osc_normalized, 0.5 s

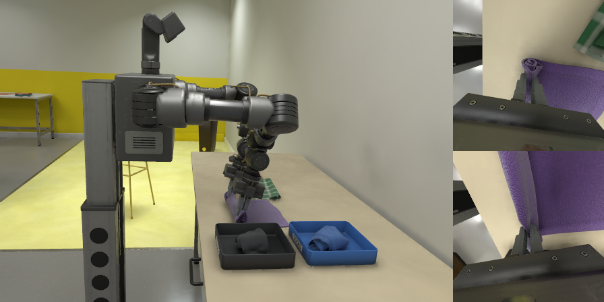R 381 -75 870, -24 -1 -97, 97 4 -24, 8. L 372 125 870, -24 -1 -97, 97 4 -24, 11. Base. Camera 159 -1328 1385, 12 97 -22, 99 -12 5

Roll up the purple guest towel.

[0.283, 0.010, -0.043, -0.016, 0.453, -0.002, 0.93, 0.281, 0.018, -0.039, -0.024, 0.454, -0.001, 0.88, 0.000, 0.000, 0.000]
